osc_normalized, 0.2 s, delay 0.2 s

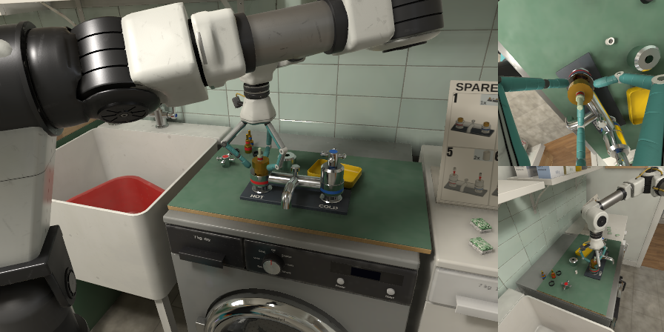R 314 -474 925, 0 0 -100, -11 -99 0, 50, tips 0 -31 171, 27 16 170, -27 16 169. Base. Camera -461 -253 1383, 85 -21 -48, -27 -96 -6

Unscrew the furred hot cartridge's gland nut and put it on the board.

[-0.003, 0.001, 0.001, -0.003, -0.011, -0.719, 0.43, 0.000, 0.000, 0.000, 0.000, 0.000, 0.000, 0.000, 0.000, 0.000, 0.000, 0.000, 0.000]
